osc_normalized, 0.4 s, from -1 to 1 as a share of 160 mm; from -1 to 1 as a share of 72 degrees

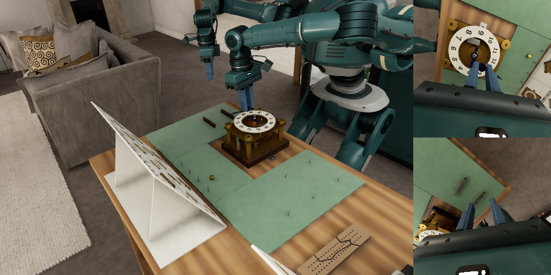R 388 -288 170, -1 0 -100, -64 -77 0, 33. L 440 -11 163, -1 13 -99, 99 10 0, 16. Base. Camera 976 634 621, -42 -72 -56, -82 56 -10

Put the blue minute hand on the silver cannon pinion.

[0.000, 0.000, 0.000, 0.000, 0.000, 0.000, 0.39, -0.102, 0.047, -0.039, 0.018, 0.003, 0.152, 1.00, 0.000, 0.000, 0.000]
